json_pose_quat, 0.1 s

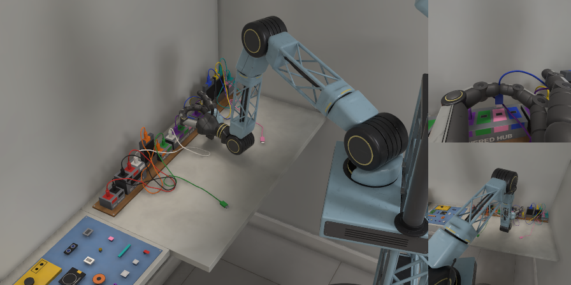R 779 -422 938, 91 -41 9, -41 -91 -6, 0, tips 0 -11 159, 30 95 176, 0 8 161, -30 95 176. Base. Camera 122 1434 2290, 22 -76 -61, -96 -27 -2
{"arm": {"position": [0.779, -0.422, 0.938], "rotation": [0.133, 0.653, -0.163, 0.728], "gripper": 0.000, "thumb": [0.000, -0.011, 0.159], "index": [0.030, 0.095, 0.176], "middle": [0.000, 0.008, 0.161], "ring": [-0.030, 0.095, 0.176]}, "base": [0.000, 0.000, 0.000]}

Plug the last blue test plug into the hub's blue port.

{"arm": {"position": [0.781, -0.422, 0.936], "rotation": [0.132, 0.653, -0.162, 0.728], "thumb": [0.000, 0.009, 0.144], "index": [0.030, 0.093, 0.177], "middle": [0.000, -0.023, 0.136], "ring": [-0.030, 0.093, 0.177]}}
